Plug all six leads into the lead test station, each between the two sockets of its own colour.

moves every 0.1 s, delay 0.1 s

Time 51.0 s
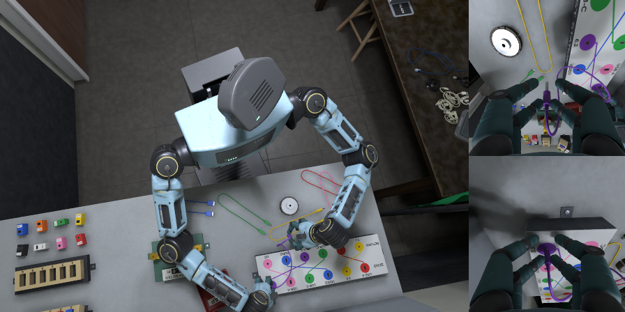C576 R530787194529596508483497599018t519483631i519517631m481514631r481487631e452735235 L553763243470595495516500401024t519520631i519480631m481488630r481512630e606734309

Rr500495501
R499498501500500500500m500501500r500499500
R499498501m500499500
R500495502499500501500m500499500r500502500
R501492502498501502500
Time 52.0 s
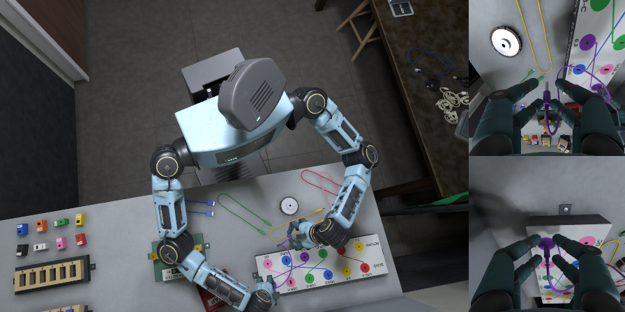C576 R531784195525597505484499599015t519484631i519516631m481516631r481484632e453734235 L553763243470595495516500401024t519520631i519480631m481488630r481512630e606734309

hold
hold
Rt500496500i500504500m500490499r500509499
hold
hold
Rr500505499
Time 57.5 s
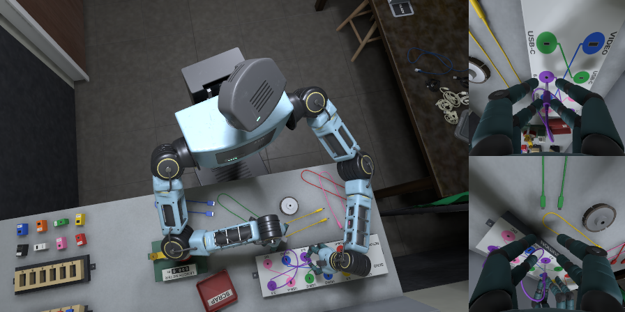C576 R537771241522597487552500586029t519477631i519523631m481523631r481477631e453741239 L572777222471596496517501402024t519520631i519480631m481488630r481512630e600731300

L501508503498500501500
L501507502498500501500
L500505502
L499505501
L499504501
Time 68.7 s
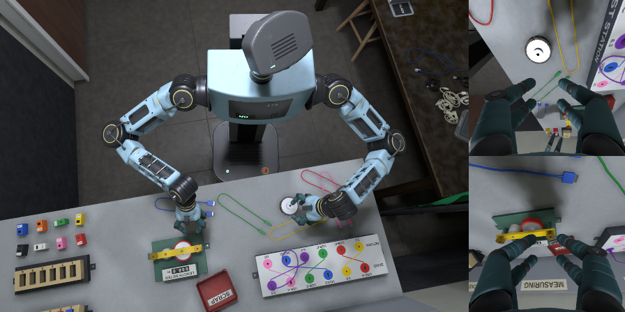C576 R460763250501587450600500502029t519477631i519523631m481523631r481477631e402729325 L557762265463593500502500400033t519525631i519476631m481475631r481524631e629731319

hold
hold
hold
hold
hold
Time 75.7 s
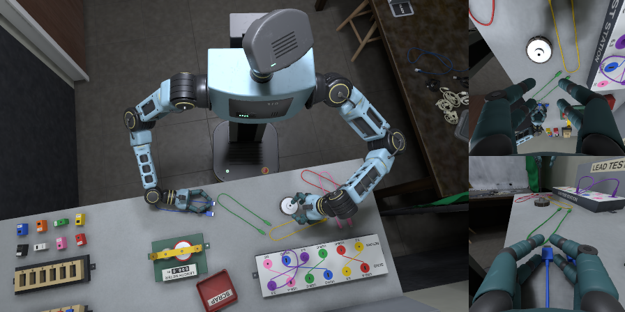C576 R471797275596525489489500401003t519490631i519510631m481517632r481484632e409751349 L558762266462593499502500400033t519525631i519476631m481475631r481524631e629731319

Rt500505500i500495500m500498499
R501503501t500503499i500495498m500492498r500508498
Rt500512492i500480488m500476489r500524489
Rt500516489i500474483m500469484r500531484
Rt500509495i500484491m500479491r500521491
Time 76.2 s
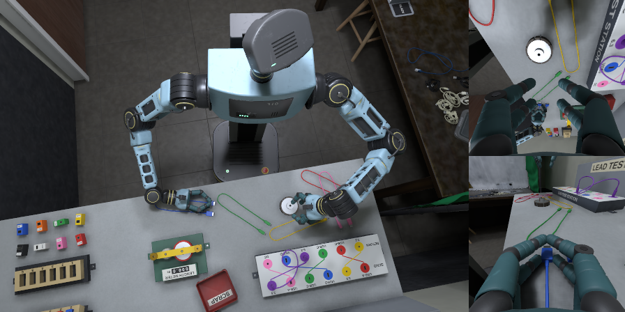C576 R471797275596525489489500401000t519494630i519506630m481515631r481485631e409751349 L558762266462593499502500400033t519525631i519476631m481475631r481525631e629731319

Rt500502499i500495497m500490496r500511496
Rt500499500i500500499m500494498r500506498
Rt500499500i500500499
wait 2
Rt500507496i500488494m500483493r500517493
Rt500520488i500471480m500465479r500535479
Rt500522486i500469476m500462475r500539475
Rt500515492i500478485m500470484r500531483
Rt500490503i500512502m500484494r500515495
Rt500484503i500515503m500481492r500519492
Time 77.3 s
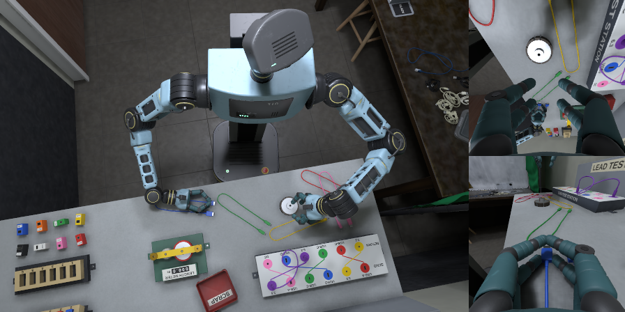C576 R471797275596525489489500401000t519495628i519505628m481515631r481485631e409751349 L558762266462593499502500400033t519525631i519476631m481475631r481525631e629731319

Ri500515503
Rt500492501
Rm500481492
Ri500501500r500519492
Rm500482492
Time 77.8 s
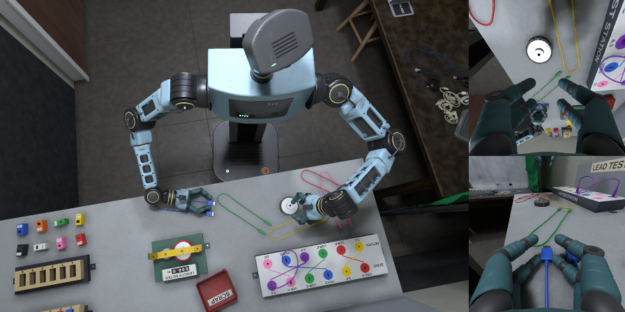C576 R471797275596525489489500401023t519480631i519520631m481515631r481485631e409751349 L558762266462593499502500400033t519525631i519476631m481475631r481524631e629731319

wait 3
R500499501e497496499
R500494501
R500487501
R500479501
R499468501500499499500
R498457501500498497500
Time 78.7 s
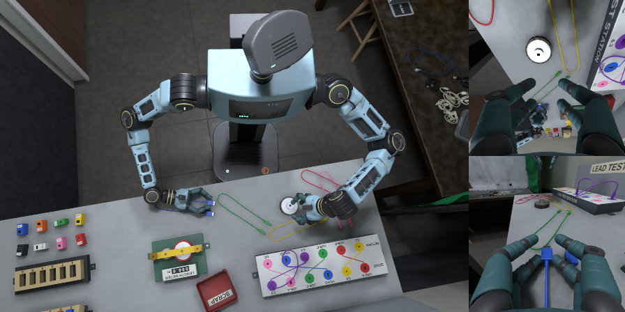C576 R471792274596526490489500401023t519480631i519520631m481515631r481485631e406748350 L557762266462593499502500400033t519525631i519476631m481475631r481525631e629731320

R495443501500497496500
R491431502500496495500e480470501
R488423502500495495500e478464500
R487419503501495495500e481467501
R487417503501494496500e490482503
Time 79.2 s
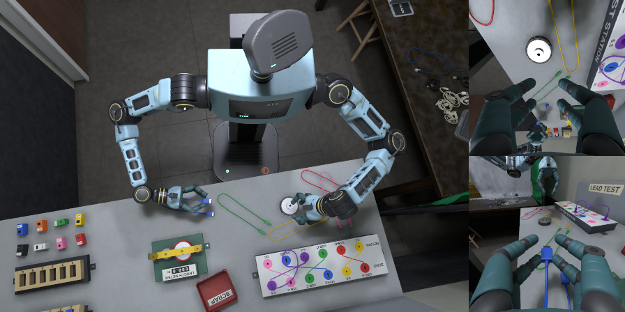C576 R468766275598521494494501400023t519480631i519520631m481515631r481485631e398736351 L557762266462593499502500400033t519525631i519476631m481475631r481525631e629731320

R486416503501494497500e495490502
R486416503500494499500e498496498
R487416503500494500500e497493492
R489416503500495501500e498493486
R492416503500495502500e498491479
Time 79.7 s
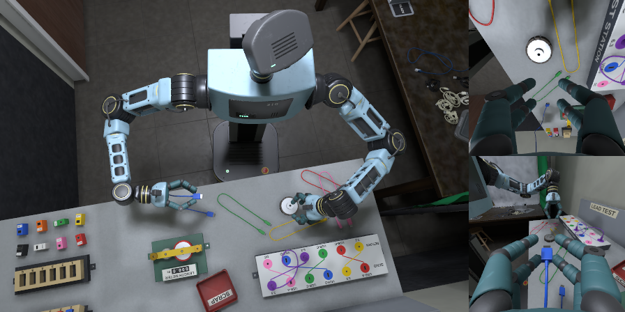C576 R462734275598520502501502400023t519480631i519520631m481515631r481485631e396732350 L557762266462593499502500400033t519525631i519476631m481475631r481524631e629731319

R497415503500496503500e500491471
R502415502500496504500e501488464
R509415501500497505500e504485456
R516416500499497505500e505477451
R525419499499498506500e510473445
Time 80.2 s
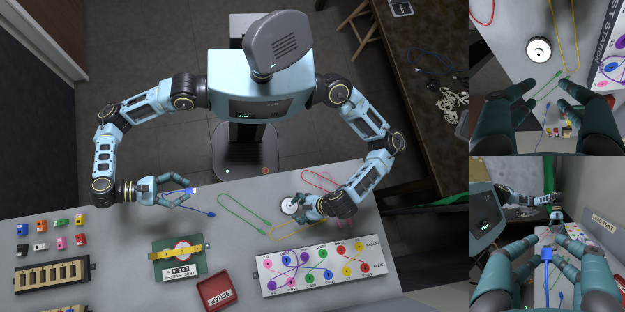C576 R463701275596527507506502400023t519480631i519520631m481515631r481485631e397726336 L557762266463593499502500400033t519525631i519476631m481475631r481524631e629731319

R535422498499500507500
R546428497499501508500
R555435496498502508500
R561444495498503507500
R563453495498504506500
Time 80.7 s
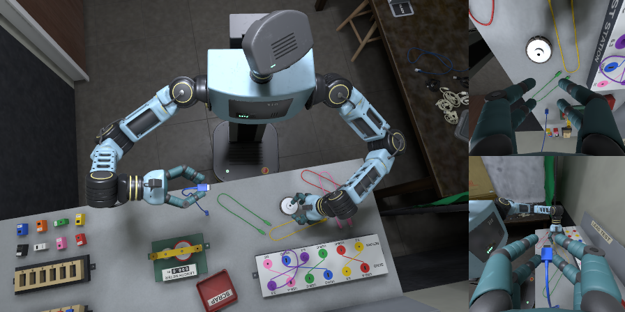C576 R480674273593537507506502400023t519480631i519520631m481515631r481485631e406713312 L557762265463593499502500400033t519525631i519476631m481475631r481524631e629731319

R557464496498504505500
R546474498498503504500
R530484499
R516491500
hold
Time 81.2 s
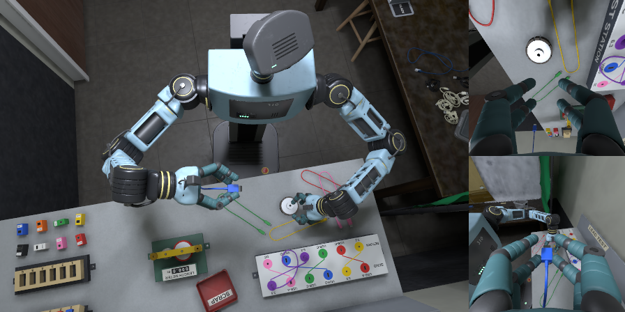C576 R497665272590542503503500400023t519480631i519520631m481515631r481485631e416704301 L558762266462593499502500400033t519525631i519476631m481475631r481525631e629731320

hold
hold
hold
hold
hold
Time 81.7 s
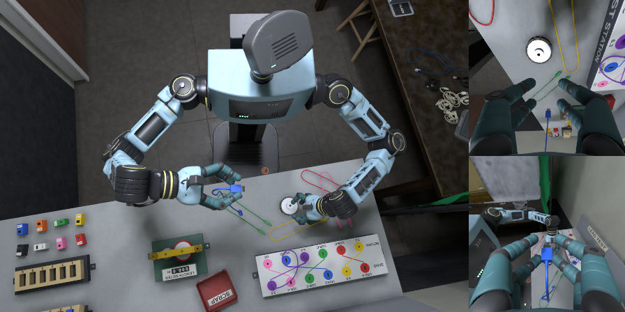C576 R497664272591542502503500400023t519480631i519520631m481515631r481485631e416704300 L558762266462593499502500400033t519525631i519476631m481475631r481524631e629731320

hold
hold
hold
hold
hold
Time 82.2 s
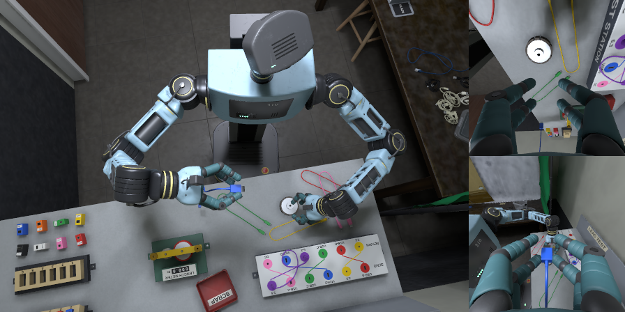C576 R497664272591542502503500400023t519480631i519520631m481515631r481485631e416704300 L558762266462593499502500400033t519525631i519476631m481475631r481525631e629731320

hold
hold
hold
hold
L489496499501505502500t500503500i500497500m500498500r500503500
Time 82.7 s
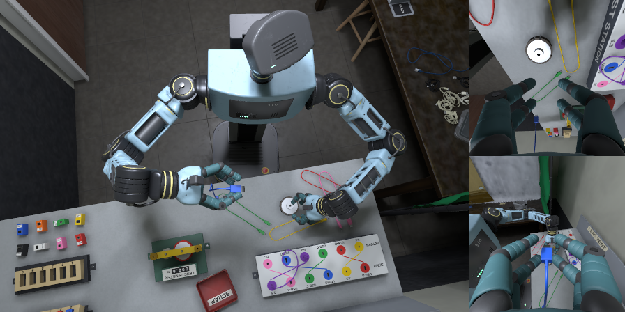C576 R497664272591542502503500400023t519480631i519520631m481515631r481485631e416704300 L558762266462593499502500400033t519525631i519476631m481475631r481525631e629731320

L476494496502510505500
L458493492503517506500t500502500
L444495490503522506500r500501500
L433497489502526505500
L427498489501528503500
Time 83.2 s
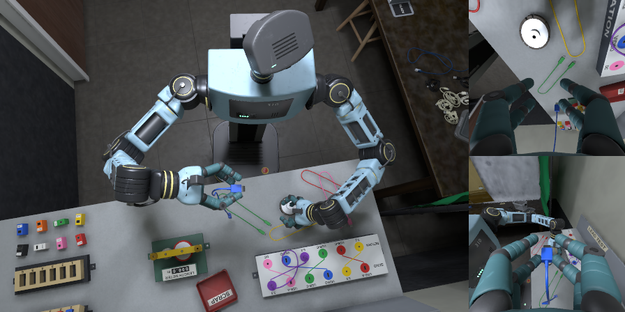C576 R498664271591542502503500400023t519480631i519520631m481515631r481485631e416704300 L542760263458590512480504402038t519527631i519473631m481473631r481527631e617734308

L424499490499528500500
L423500492497527497500
L422500495494526495500
L422500498492524493500
L427500502491521492500
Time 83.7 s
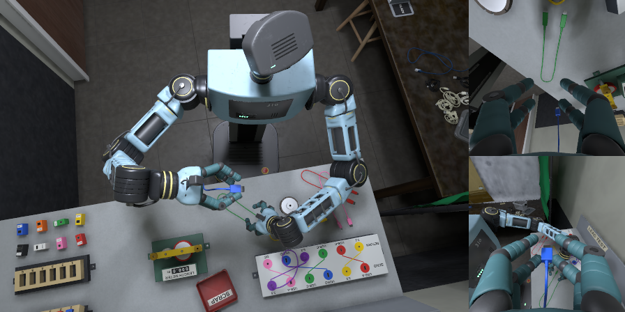C576 R497664272591542502503500400023t519480631i519520631m481515631r481485631e416704300 L512761259468592524445503416038t519527631i519473631m481473631r481527631e588729293

L433500506490518492500
L446499510491513493500
L458499511492509495500
L475499509494505497500
hold
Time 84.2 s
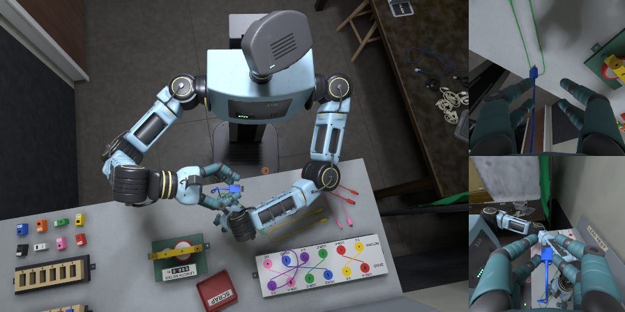C576 R497664272591542502503500400023t519480631i519520631m481515631r481485631e416704300 L491761262481596519431501428038t519527631i519473631m481473631r481527631e566722291

hold
hold
L500499501500500500500
hold
hold
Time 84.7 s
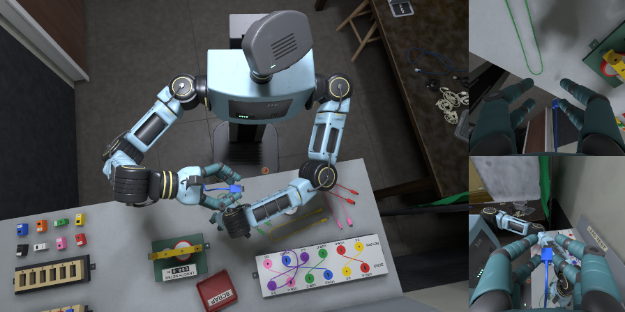C576 R497664272591542502503500400023t519480631i519520631m481515631r481485631e416704300 L490761262481597518430500428038t519527631i519473631m481473631r481527631e565721291

hold
hold
hold
L503500501
hold
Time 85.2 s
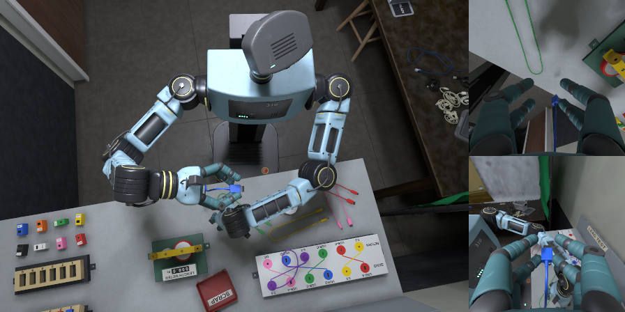C576 R497664272591542502503500400023t519480631i519520631m481515631r481485631e416704300 L490761262481597518430500428038t519527631i519473631m481473631r481527631e565721291

hold
L502499501
hold
hold
hold
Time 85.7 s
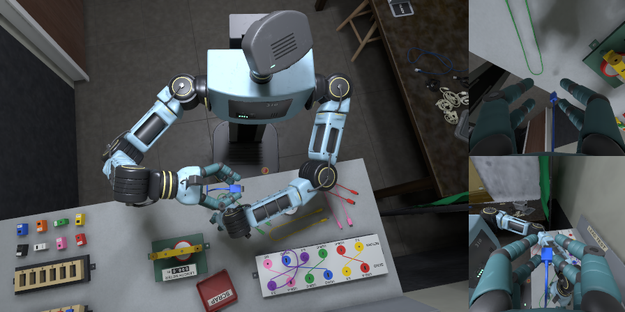C576 R497664272591542502503500400023t519480631i519520631m481515631r481485631e416704300 L490761262481597518430500428038t519527631i519473631m481473631r481527631e565721291

hold
hold
hold
hold
hold
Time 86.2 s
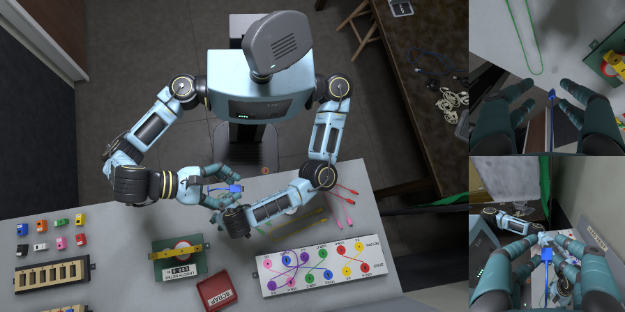C576 R497664272591542502503500400023t519480631i519520631m481515631r481485631e416704300 L490761262481597518430500428038t519527631i519473631m481473631r481527631e565721291

hold
hold
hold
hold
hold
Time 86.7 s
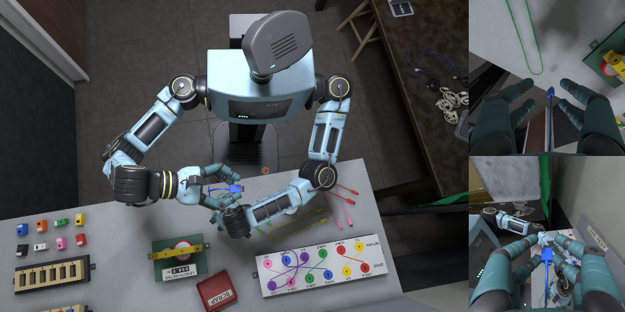C576 R497664272591542502503500400023t519480631i519520631m481515631r481485631e416704300 L490761262481597518430500428038t519527631i519473631m481473631r481527631e565721291

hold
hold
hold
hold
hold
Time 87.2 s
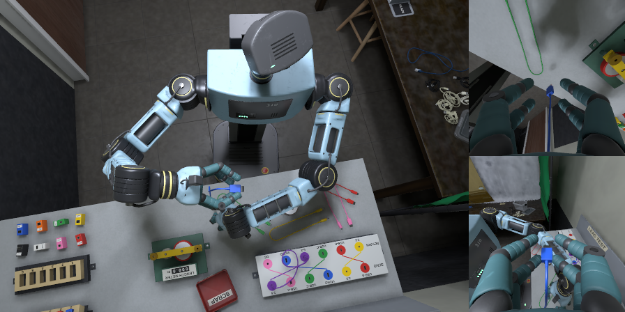C576 R497664272591542502503500400023t519480631i519520631m481515631r481485631e416704300 L490761262481597518430500428038t519527631i519473631m481473631r481527631e565721291

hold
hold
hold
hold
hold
